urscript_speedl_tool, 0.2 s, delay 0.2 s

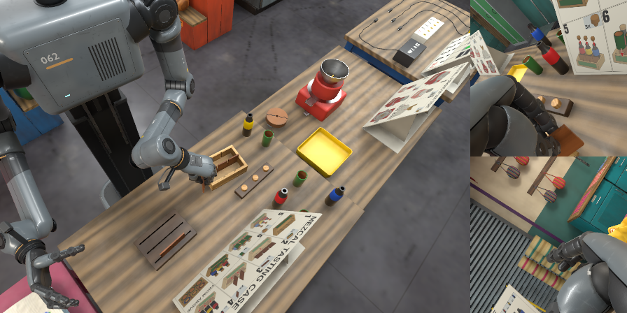R -328 761 108, 99 -14 3, 3 -1 -100, 96, tips 17 -13 122, 29 106 123, 6 107 125, -18 107 121. L -35 840 406, 3 100 6, -99 4 -12, 0, tips 16 -40 123, 24 -54 125, 6 -53 124, -14 -42 56. Camera 979, 7 86 51, 100 -8 0

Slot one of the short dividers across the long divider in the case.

speedl(in_tool([0.000, 0.000, 0.000, 0.00, 0.00, 0.00]), a=5) # right
rq_move(0) # right
set_thumb([0.000, 0.000, 0.000]) # right
set_index([0.000, 0.000, 0.000]) # right
set_middle([0.000, 0.000, 0.000]) # right
set_ring([0.000, 0.000, 0.000]) # right
speedl(in_tool([-0.107, -0.140, 0.025, -0.02, -0.10, -0.66]), a=5) # left
rq_move(255) # left
set_thumb([0.000, 0.000, 0.000]) # left
set_index([0.000, 0.000, 0.000]) # left
set_middle([0.000, 0.000, 0.000]) # left
set_ring([0.000, 0.000, 0.000]) # left
